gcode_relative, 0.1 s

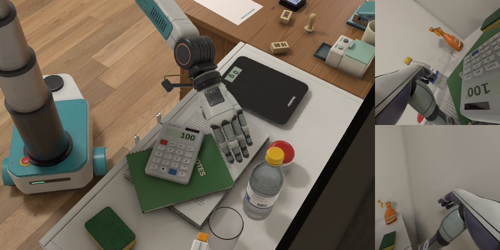R 554 -19 284, 38 66 -65, 92 -20 34, 93, tips 15 -10 122, 21 103 119, 4 105 123, -13 105 119, -28 101 98. L 528 568 71, 38 30 -88, -91 -5 -41, 93, tips 15 10 122, 21 -103 119, 4 -105 123, -13 -106 119, -28 -102 98. Camera 1037 380 821, -61 12 -79, 15 99 3

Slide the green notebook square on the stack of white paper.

T1 G91 G1 X1.5 Y1.9 Z0.0 A0.0 B0.0 C0.2 S93.1
T2 G91 G1 X-5.4 Y-7.2 Z-1.3 A0.0 B0.0 C0.2 S93.1
